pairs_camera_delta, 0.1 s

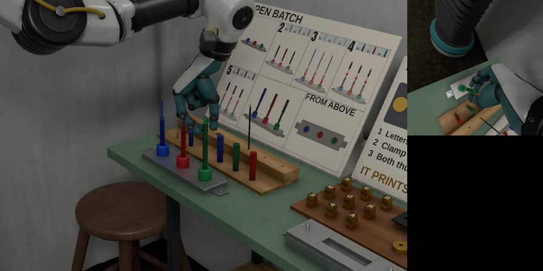R 3 -19 1175, 29 91 30, -91 16 38, 14, tips 15 33 125, 24 61 125, 6 61 125, -10 40 66, -21 39 60. Base. Camera 579, 0 -92 -40

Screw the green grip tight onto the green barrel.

position x=+0 y=+0 z=+0 rotation rx=-0.1 ry=+0.3 rz=+0.1 grip=-4 thumb thumb_x=+0 thumb_y=+4 thumb_z=+0 index index_x=+0 index_y=-3 index_z=+0 middle middle_x=+0 middle_y=-3 middle_z=+0 ring ring_x=+0 ring_y=+0 ring_z=+0 little little_x=+0 little_y=+0 little_z=-1 | base forward=+0 left=+0 turn_left=+0.0
